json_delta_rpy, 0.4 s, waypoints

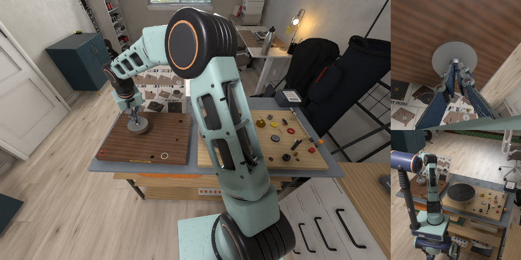R 551 340 145, 23 11 -97, -43 90 0, 7. Base. Camera -2 124 640, 66 -9 -74, -14 -99 0

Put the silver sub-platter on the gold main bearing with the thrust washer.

{"arm": {"position": {"x": 0.0, "y": 0.4, "z": -9.7}, "grip": 0.00}}
